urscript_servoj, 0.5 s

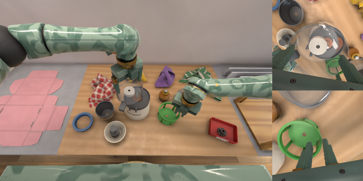R joints 80 47 -112 111 -135 76 -98, 374 -223 103, 1 0 -100, -53 -85 0, 23. L joints 92 17 -97 96 118 -100 147, 436 31 257, 0 0 -100, 61 -79 0, 100. Torso joints 415. Base. Head 0 54. Camera 115 -1 662, 58 0 -81, 0 -100 0
servoj([1.3923, 0.8268, -1.9623, 1.9452, -2.3489, 1.3204, -1.7081]) # right
rq_move(202) # right
servoj([1.6041, 0.2976, -1.6849, 1.6670, 2.0618, -1.7479, 2.5741]) # left
rq_move(22) # left
set_torso([0.415])
set_base([0.000, 0.000, 0.0000])
set_head([-0.0016, 0.9500])

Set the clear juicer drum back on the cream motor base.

servoj([1.3814, 0.8477, -1.9701, 1.9468, -2.3579, 1.3032, -1.7126]) # right
rq_move(209) # right
servoj([1.6048, 0.2984, -1.6837, 1.6687, 2.0614, -1.7473, 2.5743]) # left
rq_move(12) # left
set_base([0.000, 0.000, -0.0001])
